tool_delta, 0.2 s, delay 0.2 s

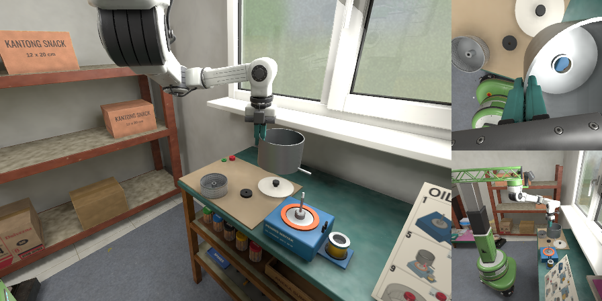R 109 292 677, 2 100 1, 96 -1 -28, 7. Base. Camera 562, -1 43 90, 100 2 0

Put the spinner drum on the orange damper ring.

R420564478497499505493
